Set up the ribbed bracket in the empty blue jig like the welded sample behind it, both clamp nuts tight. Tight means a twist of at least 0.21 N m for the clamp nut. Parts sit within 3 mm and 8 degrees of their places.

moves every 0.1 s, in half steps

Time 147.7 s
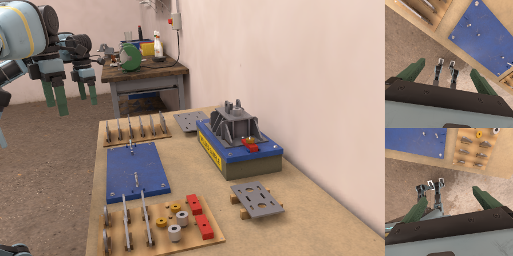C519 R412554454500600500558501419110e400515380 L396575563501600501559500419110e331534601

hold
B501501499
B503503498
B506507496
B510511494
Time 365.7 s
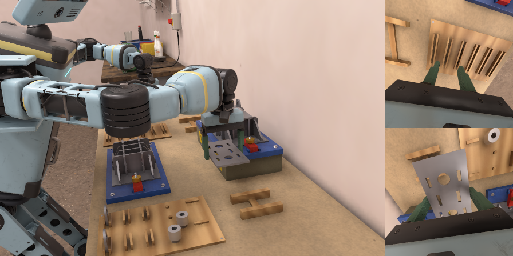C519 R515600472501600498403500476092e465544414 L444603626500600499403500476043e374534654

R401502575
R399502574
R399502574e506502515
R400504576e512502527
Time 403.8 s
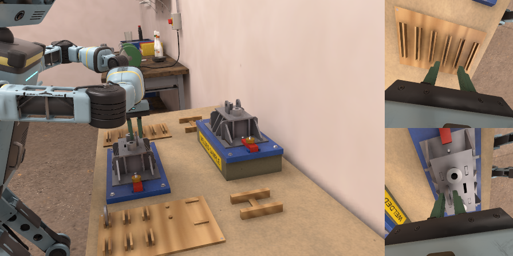C519 R444602528501600499403501475020e445551450 L416603621500600499403500476043e346534649

R495442473
R492464438
R490496403
R485516386e488504389
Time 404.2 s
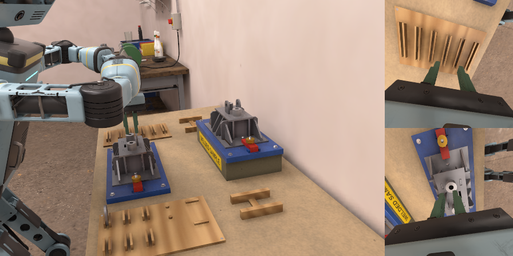C519 R443595515501600500403501475020e445548438 L416603621500600499403500476043e346534649

R485520386
R485520386
R484522388
R485520386499502502500
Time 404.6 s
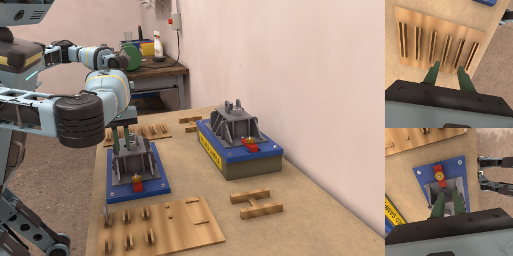C519 R440599490501600500403501475020e439549412 L416603621500600499403500476043e346534649

R485520386
R485518386
R485520386499500502503
R485520386e411482403
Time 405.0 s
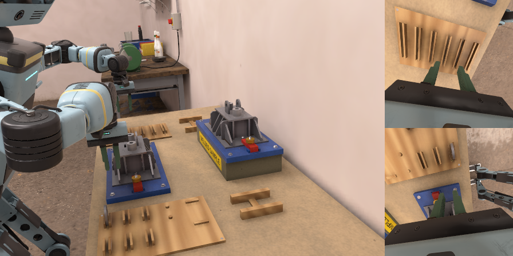C519 R436604465500600500403500476023e423549388 L416603621500600499403500476043e346534649

R485520392
R489526410
R491536434
R496536466
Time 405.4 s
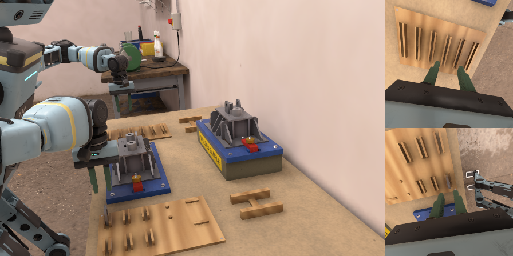C519 R434610445500600500403500476023e406546373 L416603620500600499403500476043e346534649

R500530490
R501522498
R500516500
hold
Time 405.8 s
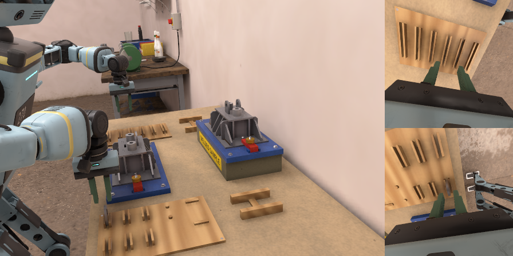C519 R434615444499600500403499476023e405547373 L416603621500600499403500476043e346534649

hold
hold
R500508500
R502516501
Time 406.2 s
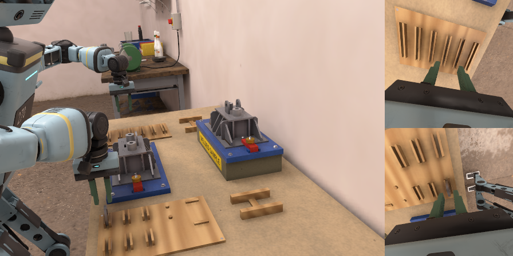C519 R434617444499600500403499476023e405547373 L416603621500600500403500476043e346534649

R502528501
R502536501
R500536500
R500532500
